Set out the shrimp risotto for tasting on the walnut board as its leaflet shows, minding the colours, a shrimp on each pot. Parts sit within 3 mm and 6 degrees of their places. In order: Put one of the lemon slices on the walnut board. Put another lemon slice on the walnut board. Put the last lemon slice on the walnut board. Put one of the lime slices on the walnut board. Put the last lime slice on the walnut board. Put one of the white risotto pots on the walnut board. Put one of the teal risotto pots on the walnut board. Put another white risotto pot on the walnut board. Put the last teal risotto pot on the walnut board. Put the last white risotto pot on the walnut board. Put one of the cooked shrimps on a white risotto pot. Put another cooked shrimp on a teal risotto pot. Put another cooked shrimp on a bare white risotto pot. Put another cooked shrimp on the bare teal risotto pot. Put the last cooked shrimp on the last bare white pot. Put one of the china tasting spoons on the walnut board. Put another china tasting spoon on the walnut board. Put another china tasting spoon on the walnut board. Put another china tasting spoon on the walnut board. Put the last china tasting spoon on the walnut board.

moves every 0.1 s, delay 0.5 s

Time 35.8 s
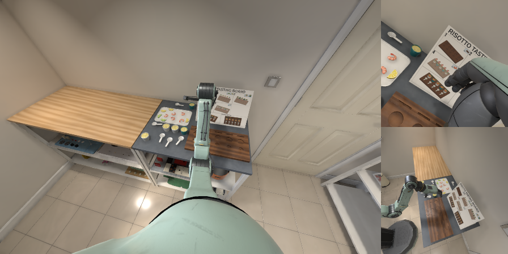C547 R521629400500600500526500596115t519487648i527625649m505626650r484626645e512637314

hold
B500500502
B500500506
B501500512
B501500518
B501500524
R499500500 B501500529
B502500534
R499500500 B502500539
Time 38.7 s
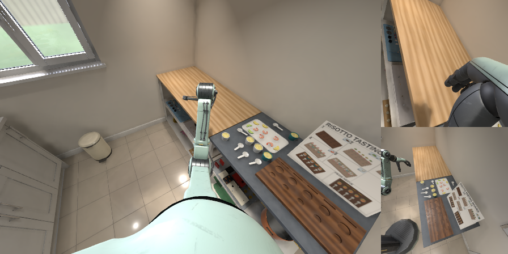C547 R521629401500600500526500596115t519487648i527625649m505626650r484626645e514637314

B502500544
B502500539
B502500534
B502500529
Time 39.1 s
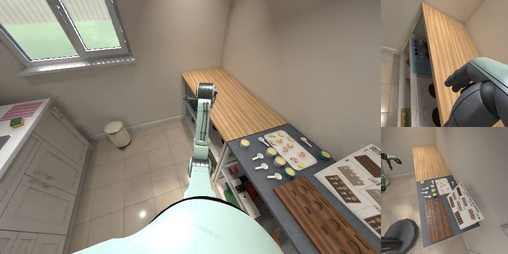C547 R521629401500600500526500596115t519487648i527625649m505626650r484626645e513637314

R501500500 B501500523
B501500517
R502499499 B501500511
B500500506
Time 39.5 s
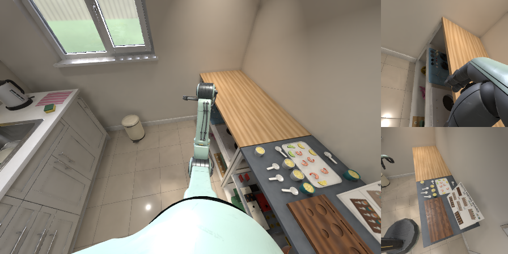C547 R521629401500600500526500596115t519487648i527625649m505626650r484626645e513637314

B503500502
B510500500
R500501501 B520500499
B530500500
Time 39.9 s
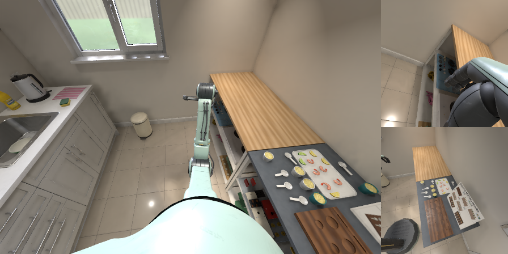C547 R521629401500600500526500596115t519487648i527625649m505626650r484626645e512637314

B538500501
B545500501
B551500501
B556500501
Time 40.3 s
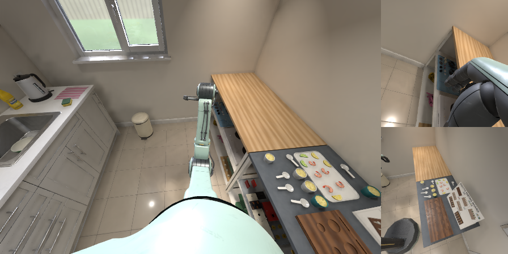C547 R521628401500600501526499596115t519487648i527625649m505626650r484626645e512637315

B558500500
B558500500
B557500500
B554500500
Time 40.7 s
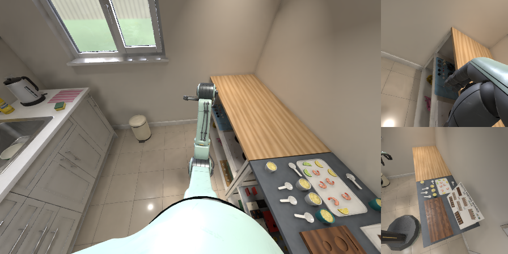C547 R521629401500600500526500596115t519487648i527625649m505626650r484626645e511637312

B549500500
B542500500
B534500500
B525500500
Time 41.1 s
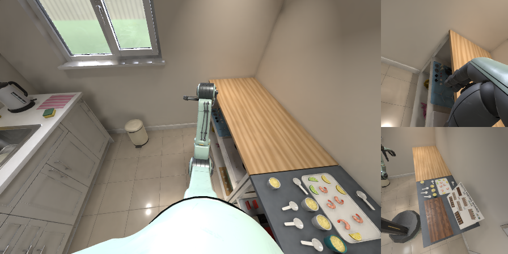C547 R521629400500600500526500596115t519487648i527625649m505626650r484626645e511637311

B516500500
B507500500
B501500497
B500500491
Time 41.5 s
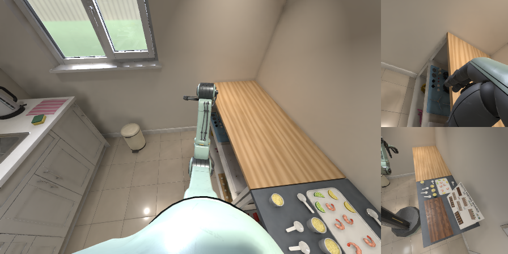C547 R521629400500600500526500596115t519487648i527625649m505626650r484626645e511637312

B502500484
B503500478
R502501502 B503500472
B503500467
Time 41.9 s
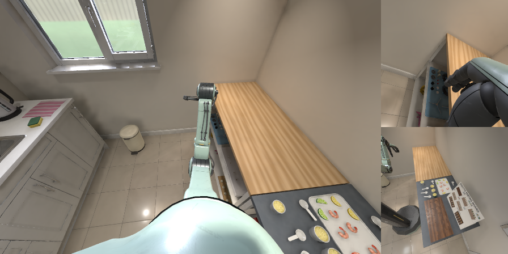C547 R521629400500600500526500596115t519487648i527625649m505626650r484626645e512637314

B504500462
B505500458
R501500500 B506500453
B506500448
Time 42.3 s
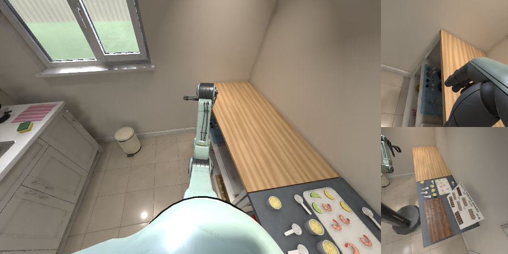C547 R521629400500600500526500596115t519487648i527625649m505626650r484626645e511637314

B507500445
R501500499 B507500441
B507500438
B507500436
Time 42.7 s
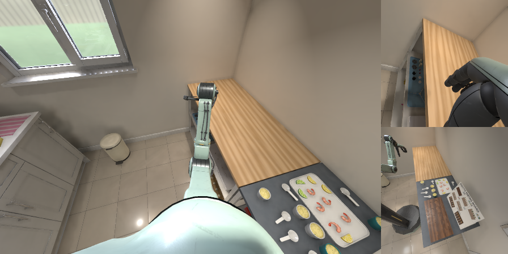C547 R521629401500600500526500596115t519487648i527625649m505626650r484626645e510637315

B508500435
B508500433
B508500432
B508500432
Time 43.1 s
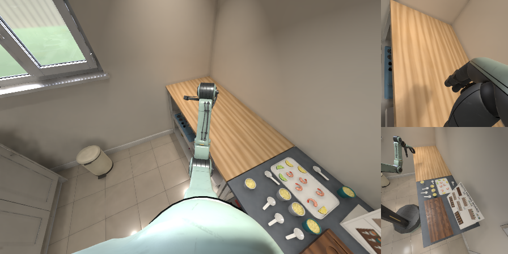C547 R522629400500600500526500596115t519487648i527625649m505626650r484626645e510637314

B509500432
B508500433
B508500434
B508500437
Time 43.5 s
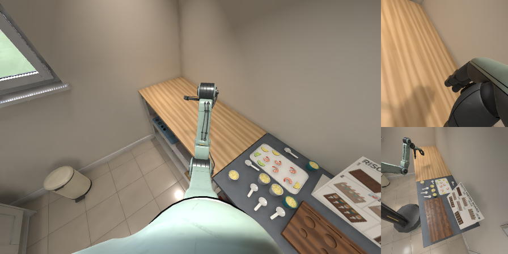C547 R522629400500600500526500596115t519487648i527625649m505626650r484626645e510637314

B507500439
B507500442
B507500446
B506500450
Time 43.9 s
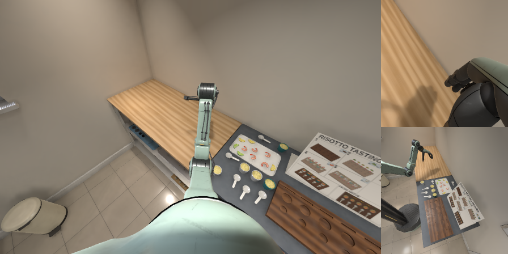C547 R522629400500600500526500596115t519487648i527625649m505626650r484626645e510637314

B505500454
B505500459
R499499499 B505500464
B504500470
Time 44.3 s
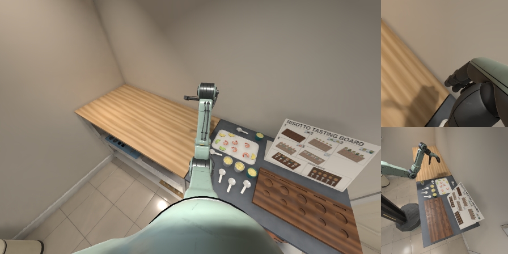C547 R522629400500600500526500596115t519487648i527625649m505626650r484626645e510637314

B503500476
R499500500 B502500482
B502500487
R498500500 B501500493
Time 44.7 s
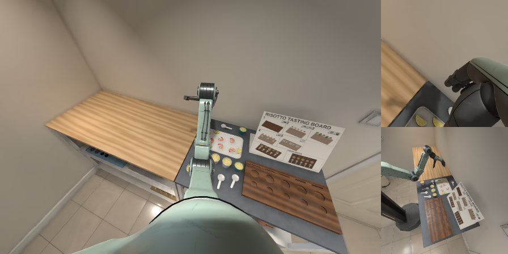C547 R522629400500600500526500596115t519487648i527625649m505626650r484626645e511637314

hold
hold
hold
Rm500499500 B500500500
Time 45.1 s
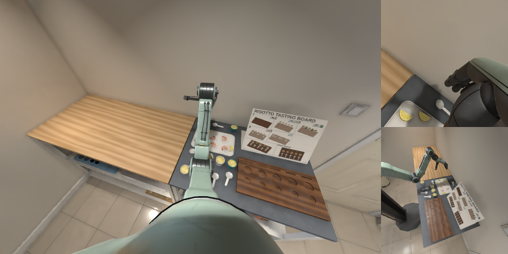C547 R521629400500600500526500596115t519487648i527625649m505626650r484626645e512637314

Ri498500500m500482499r500490501
Ri495500500m500452485r500456495
Ri493500499m502436458r502427464
Rm503449445r503438441
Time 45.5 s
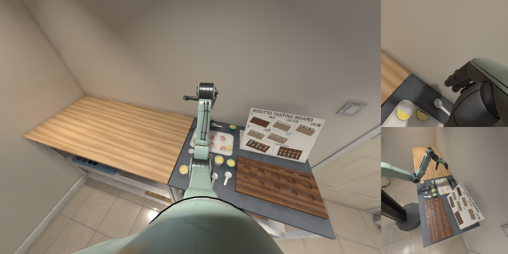C547 R521629401500600500526500596115t519487648i527625649m505626650r484626645e512637314

Rm503476458r503469447
Rr501494472
Rm500499494
Rr500501494
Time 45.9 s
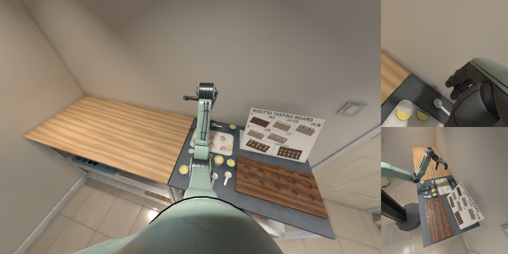C547 R521629400500600500526500596101t519487648i524625649m505590642r484596644e512637314

R500502500t500503501i500491502
R501506501500499501500t500506501i500487502
R503511503499499502500t500509501i500485501r500500499
R504515504499499502500t500510500i500488500
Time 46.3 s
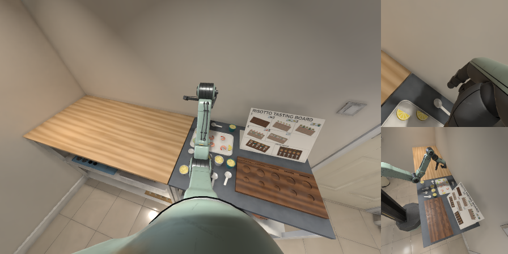C547 R521629401500600500526500596083t520487648i520625648m508553591r486548585e512637314

R504517505499499502500t500510500i500490500
R505519505499498502500t500511500i500490494
R505521505499498502500t500511500i500489488
R505522505499499502500t500510497i501490484
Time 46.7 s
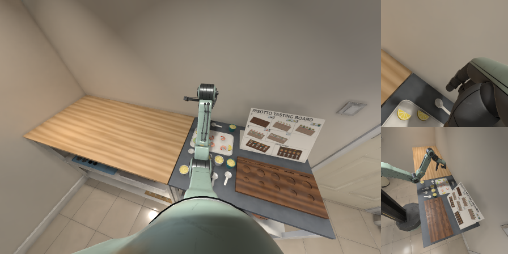C547 R521631401499600500525500597073t520492649i520614650m508553590r487549580e512637314

R505522506499499502500t500510490i502491487
R505522506499498503500t501511483i502491492
R505521505500498503500t502509483i502491497
R506521505500499502500t501509489i500498499
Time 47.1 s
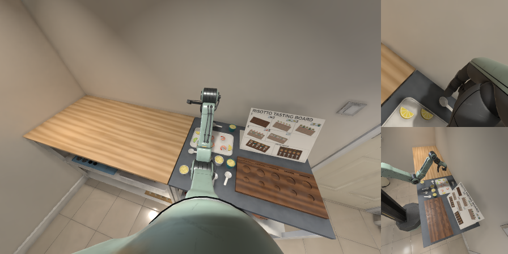C547 R523638403496600498523503597055t520503649i520601649m508553590r486549580e514639312

R505522505499499502500t501509496i500497500
R505522505499498502500t500504501
R505522506499498502500t500500502i501494498m500500498r500500498
R505521506499499502500t500496499i500499500m500500499r500499500
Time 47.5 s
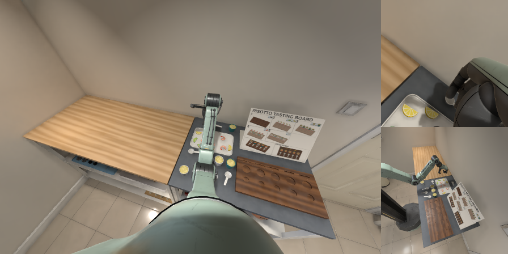C547 R525649405492600495520506598031t521520636i522586631m508553590r486549580e516641310

R505521505499499503500t500500498r500500501
R505521505499499503500t501505498m500500501r500500501
R505521505499499502500t501505499i501496499m500500499r500500499
R505521506499498502500t501500500i500499500m500500501r500500499
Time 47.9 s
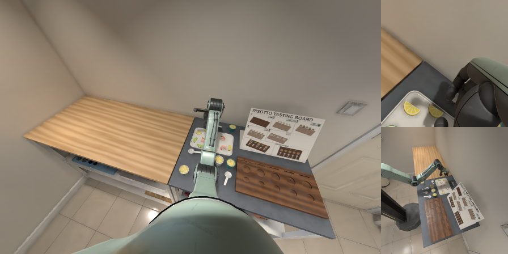C547 R528659408489599493518509598020t522528630i523582631m508553590r486549580e518642308

R505522506499498502500t500501500i500501500r500500501
R505521505499499502500t499502501m500500501r500500501
R505519504500499502500i500501500
R504515504500499501500
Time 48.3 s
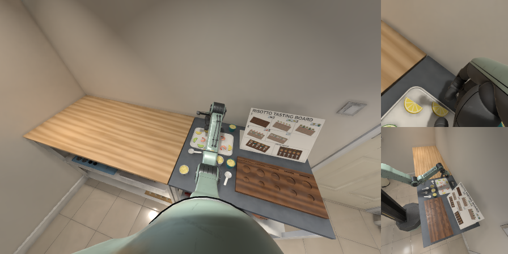C547 R529668410485598490515512598019t522529628i523581630m508552589r486548580e519642308

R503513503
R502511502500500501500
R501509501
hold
